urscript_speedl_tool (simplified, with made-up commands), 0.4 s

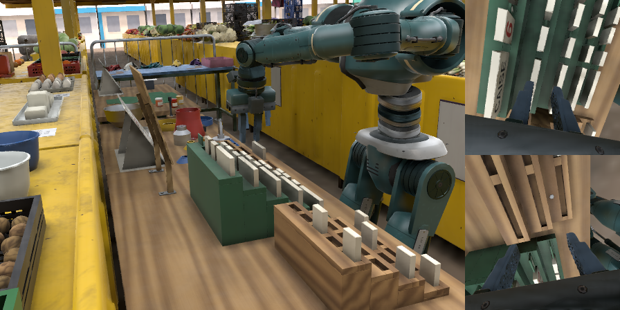R 68 335 1480, 6 98 -17, 95 0 30, 66. L 30 277 1086, -6 98 17, 95 1 30, 26. Base. Camera 516, -1 29 96, 100 5 0

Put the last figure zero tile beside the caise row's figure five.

right: speedl(in_tool([0.000, 0.000, 0.000, 0.00, 0.00, 0.00]), a=5)
right: rq_move(101)
left: speedl(in_tool([-0.208, 0.106, 0.030, 0.00, 0.00, 0.00]), a=5)
left: rq_move(195)
set_base([0.000, 0.000, 0.000])
